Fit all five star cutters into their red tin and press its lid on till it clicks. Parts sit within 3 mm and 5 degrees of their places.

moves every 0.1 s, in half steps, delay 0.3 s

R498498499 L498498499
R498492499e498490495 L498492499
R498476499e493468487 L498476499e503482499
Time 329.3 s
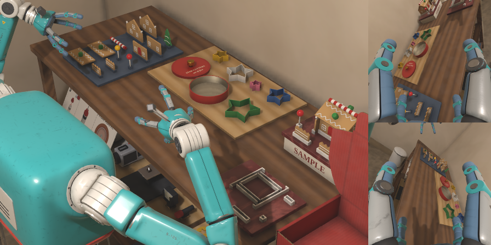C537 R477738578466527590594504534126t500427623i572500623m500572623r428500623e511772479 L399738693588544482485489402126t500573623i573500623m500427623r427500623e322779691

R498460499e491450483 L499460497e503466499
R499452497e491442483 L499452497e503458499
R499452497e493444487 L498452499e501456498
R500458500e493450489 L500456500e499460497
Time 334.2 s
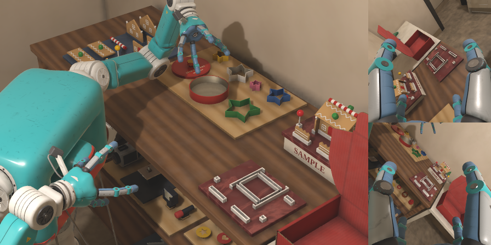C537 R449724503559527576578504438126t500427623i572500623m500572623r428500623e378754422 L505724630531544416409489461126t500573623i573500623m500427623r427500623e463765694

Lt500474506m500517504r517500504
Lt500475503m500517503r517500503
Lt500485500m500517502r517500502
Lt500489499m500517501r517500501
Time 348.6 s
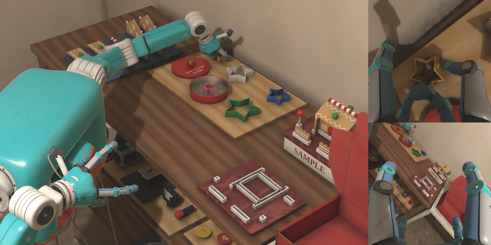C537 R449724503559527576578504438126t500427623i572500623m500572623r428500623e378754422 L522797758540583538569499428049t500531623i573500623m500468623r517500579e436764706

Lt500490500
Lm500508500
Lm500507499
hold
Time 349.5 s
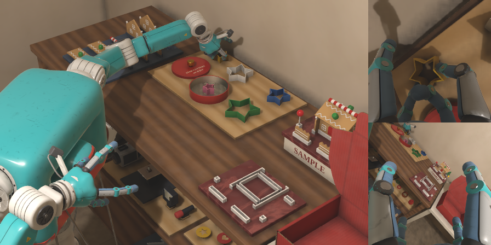C537 R449724503559527576578504438126t500427623i572500623m500572623r428500623e378754422 L522797758540583538569500428032t500523623i573500623m500477623r517500579e437764706

Lt500492496m500509495
hold
hold
hold
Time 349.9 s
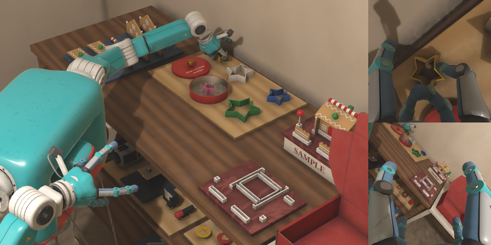C537 R449724503559527576578504438126t500427623i572500623m500572623r428500623e378754422 L522797758540583538569500428030t500524624i573500623m500480625r517500579e436764706

L497474501
L498450499
L498440492e500482504
L496444479500502500500
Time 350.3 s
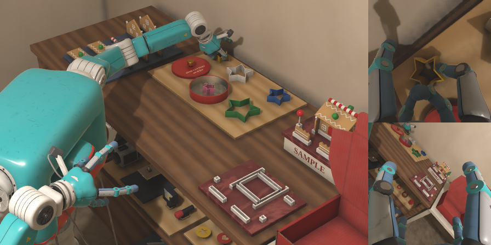C537 R449724503559527576578504438126t500427623i572500623m500572623r428500623e378754422 L522797758540583538569500428030t500522623i573500623m500479624r517500579e437764706

L489464455
L481484432500504500500
L476496416500506500500
L475500406500508500500e463530497
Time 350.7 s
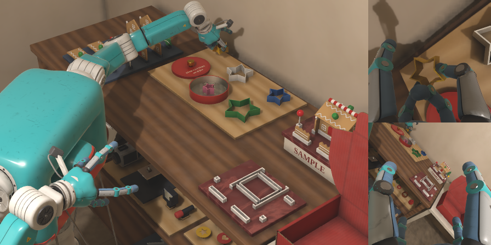C537 R449724503559527576578504438126t500427623i572500623m500572623r428500623e378754421 L522785754540583538569500427030t500522623i573500623m500479624r517500579e436760708

L474502403497508501500
L476502404497508501500
L477502402500508500500
L477502402500508500500
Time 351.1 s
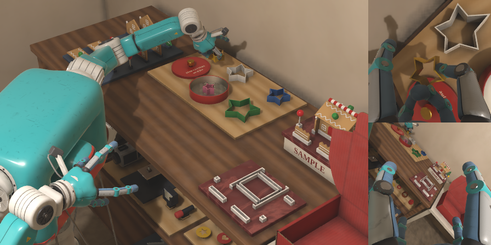C537 R449724503559527576578504438126t500427623i572500623m500572623r428500623e378754421 L517785735542583536565500424030t500522623i573500623m500479624r517500579e427764708

L475504406497508501500e492518493
L477504411497506501500
L484506431
L489506455500502500500
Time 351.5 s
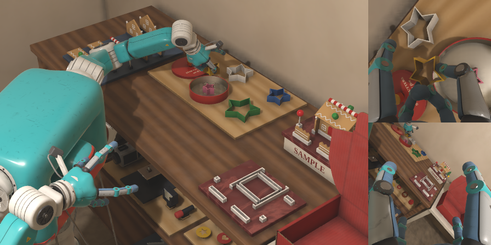C537 R449724503559527576578504438126t500427623i572500623m500572623r428500623e378754421 L512785713544583534561500420030t500522623i573500623m500479624r517500579e422768708

L494504478
hold
L500498500
hold
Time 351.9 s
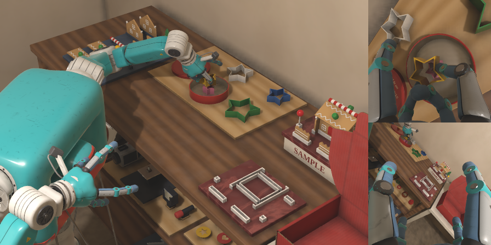C537 R449724503559527576578504438126t500427623i572500623m500572623r428500623e378754422 L508787700545583532559500419030t500522623i573500623m500479624r517500579e422771707

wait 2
L502504501499500502500
L504514500500500504500
L503518499
L500518500502500501500
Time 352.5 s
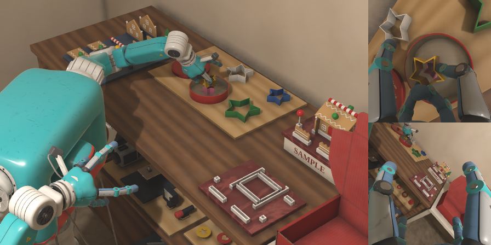C537 R449724503559527576578504438126t500427623i572500623m500572623r428500623e378754422 L508788699545584532559500419030t500522623i573500623m500479624r517500579e422771707

L498520499
L500520500
L499518502
L497516501
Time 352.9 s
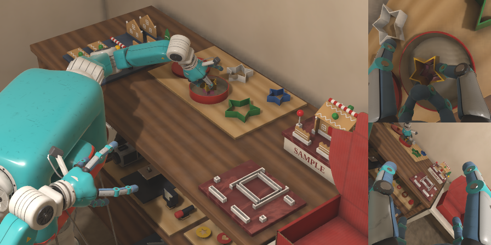C537 R449724503559527576578504438126t500427623i572500623m500572623r428500623e378754422 L509792699543584532559501419030t500522623i573500623m500479624r517500579e422771706

L498508499
hold
L500498500
hold
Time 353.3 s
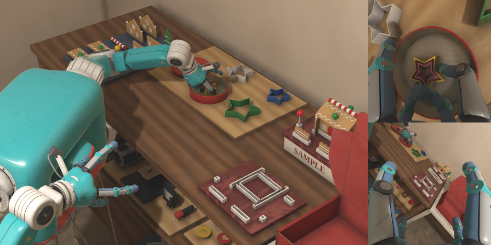C537 R449724503559527576578504438126t500427623i572500623m500572623r428500623e378754422 L509796699543584532559501419030t500522623i573500623m500479624r517500579e421773706

Lt500511500m500491500
Lt500515499m500493499
Lm500493498
Lt500512499m500491499
Lt500504500m500489500
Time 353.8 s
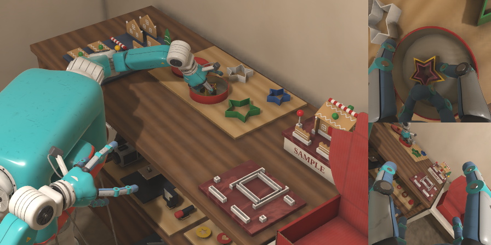C537 R449724503559527576578504438126t500427623i572500623m500572623r428500623e378754422 L509796699543584532559501419035t500526623i573500623m500477623r517500579e421773706

Lt500500501m500492501
Lt500497501
hold
hold
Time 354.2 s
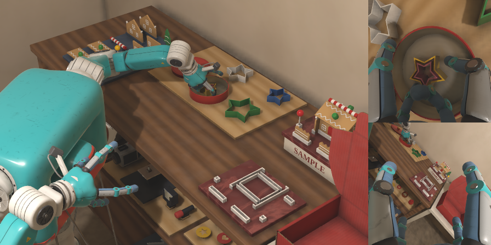C537 R449724503559527576578504438126t500427623i572500623m500572623r428500623e378754422 L509796699543584532559501419059t500539622i573500623m500467623r517500579e421773706

hold
L500474500
L504452500500502500500
L517448498500504500500
L535458495500508500500
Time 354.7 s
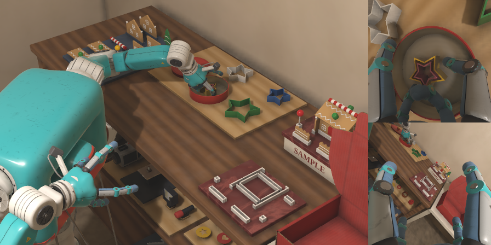C537 R449724503559527576578504438126t500427623i572500623m500572623r428500623e378754422 L509796699543584532559501419059t500536623i573500623m500464623r517500579e421773706

L558478491499518502500e548484500
L574494487499530502500e553488496
L579500487498536499500
L573500488498536499500
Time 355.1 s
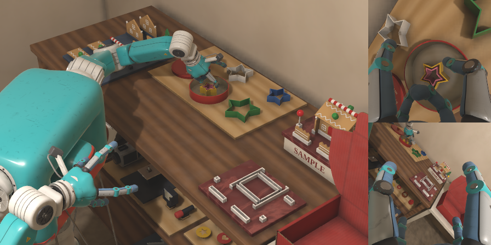C537 R449724503559527576578504438126t500427623i572500623m500572623r428500623e378754422 L513787699544584531556501417059t500536623i573500623m500464623r517500579e427768707

L568500490500536500500
L566500489500538500500
L565500491498538499500
L565500491498536499500
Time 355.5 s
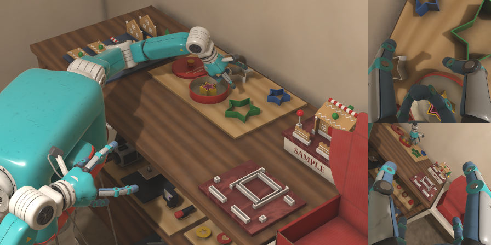C537 R449724503559527576578504438126t500427623i572500623m500572623r428500623e378754421 L530787696549585518534501406059t500536623i573500623m500464623r517500579e438765706

L568500490499536497500
L570500489499538497500e561504470
L576502488500538500500
L577502486500536500500
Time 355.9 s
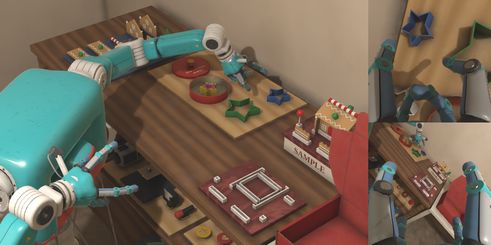C537 R449724503559527576578504438126t500427623i572500623m500572623r428500623e378754421 L544787693552585504506500400059t500536623i573500623m500464623r517500579e448762703

L564498488500526500500
L546498492500516500500
L523498497501508498500
hold
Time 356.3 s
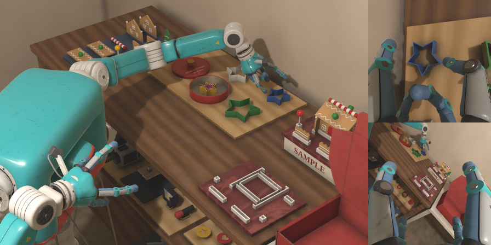C537 R449724503559527576578504438126t500427623i572500623m500572623r428500623e377754422 L561788690551585488478500402059t500536623i573500623m500464623r517500579e464761695

hold
hold
L499510502
L499524502
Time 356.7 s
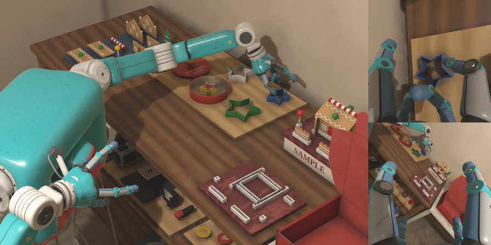C537 R449724503559527576578504438126t500427623i572500623m500572623r428500623e377754422 L567788689550585484471500404059t500536623i573500623m500464623r517500579e470760690

L499530502498498499500
L498526503
L497522501500498500500
L497516501
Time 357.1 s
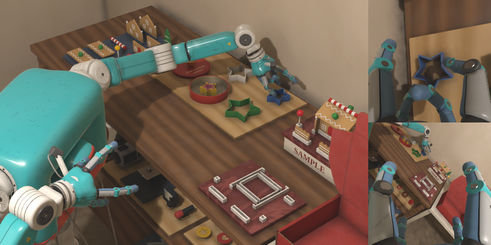C537 R449724503559527576578504438126t500427623i572500623m500572623r428500623e377754422 L567791689550585485471500404059t500536623i573500623m500464623r517500579e470761690

L497508501
hold
L500498500
hold
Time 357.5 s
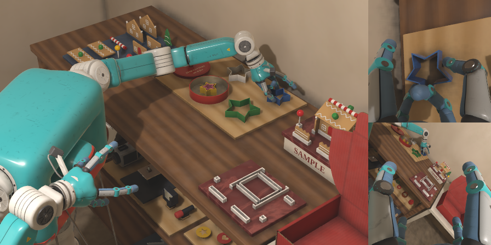C537 R449724503559527576578504438126t500427623i572500623m500572623r428500623e377754422 L567797689551585485472500404059t500536623i573500623m500464623r517500579e469763690

Lt500491500m500509500
Lt500490500m500510500
Lm500510500
hold
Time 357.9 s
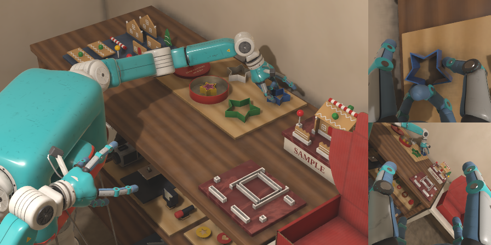C537 R449724503559527576578504438126t500427623i572500623m500572623r428500623e377754422 L567797689551585485472500404059t500536623i573500623m500464623r517500579e469764690

Lt500498500m500505500
Lt500496500m500507499
Lt500495499m500510498
Lt500494499m500511497
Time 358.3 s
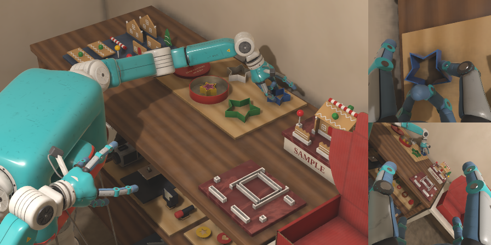C537 R449724503559527576578504438126t500427623i572500623m500572623r428500623e377754422 L567797689551585485472500404042t500528623i573500623m500473624r517500579e469764690

Lt500493498m500512496
Lt500491497m500512495
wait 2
L498472499
L497446501
L487438502500496500500e497482510
L474446506500492500500
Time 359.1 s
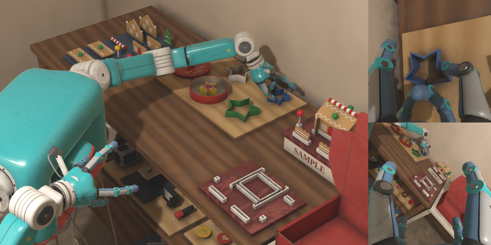C537 R449724503559527576578504438126t500427623i572500623m500572623r428500623e377754422 L567797689551585485472500404040t500527624i573500623m500474624r517500579e469764690

L449468508500482500500
L427486512500472500500
L420498512498466499500
L422500511498464499500e427504537
